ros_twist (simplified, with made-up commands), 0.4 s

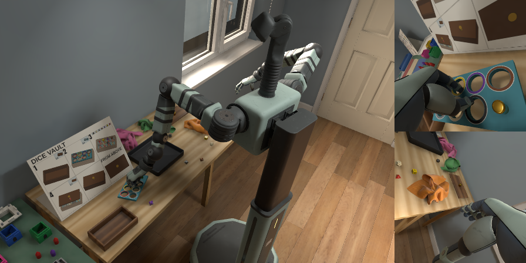R 438 -408 212, 0 2 -100, 73 68 2, 81, tips 13 -10 103, 18 89 104, 3 90 105, -11 90 102. L 351 439 66, -3 2 -100, -30 -95 -1, 2, tips 16 -31 104, 12 -55 105, 5 -38 53, -8 -36 47. Base. Camera -529 970 1194, 55 -57 -62, -67 -73 8

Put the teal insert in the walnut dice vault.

right_twist: {linear: {x: 0.000, y: 0.000, z: 0.000}, angular: {x: 0.00, y: 0.00, z: 0.00}}
right_gripper: {position: 0.081}
right_thumb: {thumb_x: 0.000, thumb_y: 0.000, thumb_z: 0.000}
right_index: {index_x: 0.000, index_y: 0.000, index_z: 0.000}
right_middle: {middle_x: 0.000, middle_y: 0.000, middle_z: 0.000}
right_ring: {ring_x: 0.000, ring_y: 0.000, ring_z: 0.000}
left_twist: {linear: {x: -0.041, y: 0.062, z: 0.002}, angular: {x: 0.01, y: 0.01, z: 0.03}}
left_gripper: {position: 0.000}
left_thumb: {thumb_x: -0.005, thumb_y: 0.001, thumb_z: 0.002}
left_index: {index_x: -0.003, index_y: -0.005, index_z: 0.004}
left_middle: {middle_x: 0.000, middle_y: 0.000, middle_z: 0.000}
left_ring: {ring_x: 0.000, ring_y: 0.000, ring_z: 0.000}
cmd_vel: {linear: {x: 0.000, y: 0.000}, angular: {z: 0.000}}
